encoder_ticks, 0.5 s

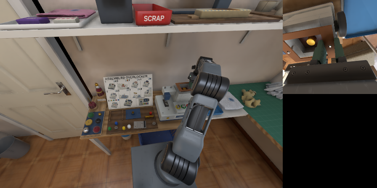R joints 35 38 69 -1 72 -33, 515 -322 258, 1 -2 -100, -4 -100 1, 23. Torso joints 521. Base. Camera 19 155 749, 68 -10 -73, -14 -99 0
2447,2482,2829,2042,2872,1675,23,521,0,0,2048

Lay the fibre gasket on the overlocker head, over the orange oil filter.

2447,2489,2842,2042,2853,1675,0,521,0,0,2048
